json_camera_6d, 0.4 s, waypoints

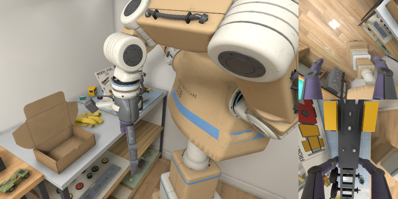R -84 -54 1373, -3 89 46, 79 30 -53, 38, tips 0 -29 145, 0 26 146. L -54 116 452, -3 89 46, -29 -45 85, 126, tips 0 75 146, 0 -74 147. Base. Camera 690, 3 -89 -46
{"right": {"position": [-0.084, -0.054, 1.373], "rotation": [0.612, -0.348, 0.711, 0.791, 0.299, -0.534], "gripper": 0.038, "thumb": [0.000, -0.029, 0.145], "index": [0.000, 0.026, 0.146]}, "left": {"position": [-0.054, 0.116, 0.452], "rotation": [-0.957, 0.108, -0.271, -0.290, -0.448, 0.846], "gripper": 0.126, "thumb": [0.000, 0.075, 0.146], "index": [0.000, -0.074, 0.147]}, "base": [0.000, 0.000, 0.000]}

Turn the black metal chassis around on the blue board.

{"right": {"position": [-0.093, -0.048, 1.380], "rotation": [0.484, -0.390, 0.784, 0.875, 0.252, -0.414], "gripper": 0.023, "thumb": [0.000, -0.001, 0.135], "index": [0.000, -0.012, 0.128]}, "left": {"position": [-0.054, 0.117, 0.452], "rotation": [-0.957, 0.108, -0.270, -0.290, -0.447, 0.846], "gripper": 0.126, "thumb": [0.000, 0.075, 0.146], "index": [0.000, -0.074, 0.147]}, "base": [0.000, 0.000, 0.000]}
